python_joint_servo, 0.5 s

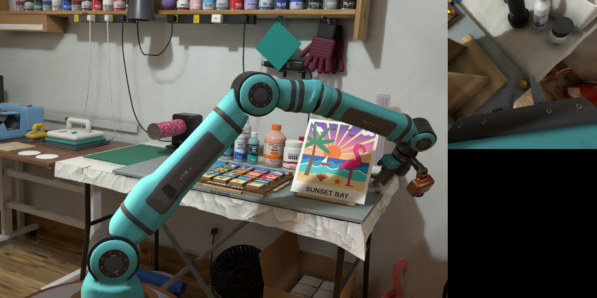R joints 24 35 71 32 86 66, 913 -253 58, 6 56 -83, 99 -10 0, 30. Camera -438 -1140 440, 60 78 -19, 80 -60 5
arm.servo_j([0.423, 0.608, 1.243, 0.564, 1.506, 1.151])
arm.gripper.move(0.030)

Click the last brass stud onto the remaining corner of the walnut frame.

arm.servo_j([0.420, 0.608, 1.267, 0.565, 1.484, 1.139])
